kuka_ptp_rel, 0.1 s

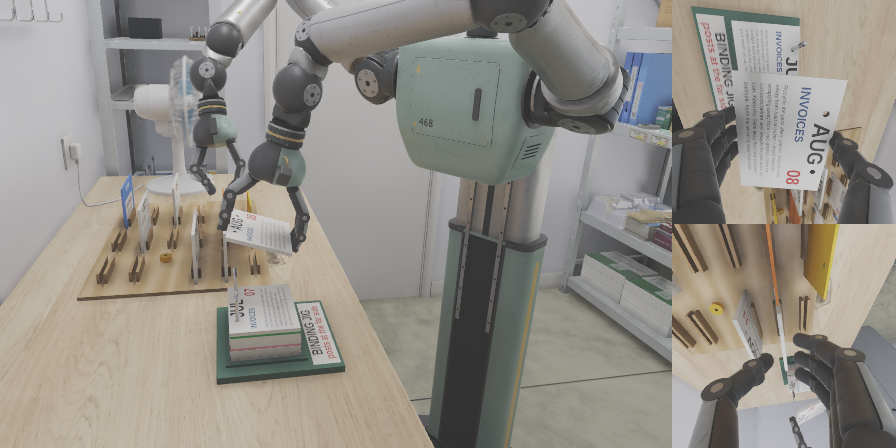R joints -17 133 0 121 -26 31 0, 466 -320 172, 13 36 -92, -85 53 8, 22, tips 0 -21 145, 23 19 147, 0 19 147, -23 19 147. L joints 117 6 -110 95 -63 12 -35, 552 -60 173, 23 -13 -97, 78 -57 26, 100, tips 0 60 146, 23 -58 147, 0 -58 147, -23 -59 147. Torso joints 775. Base. Camera 1026 614 485, -65 -68 -34, -73 68 3

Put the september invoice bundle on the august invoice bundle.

R: PTP_REL {A1 -0.33, A2 -0.06, A3 -0.12, A4 0.83, A5 0.09, A6 -1.88, A7 -0.32}
R: GRIP(23.0)
L: PTP_REL {A1 -0.84, A2 -0.28, A3 -1.72, A4 -3.06, A5 -1.79, A6 3.42, A7 -2.17}
L: GRIP(86.0)
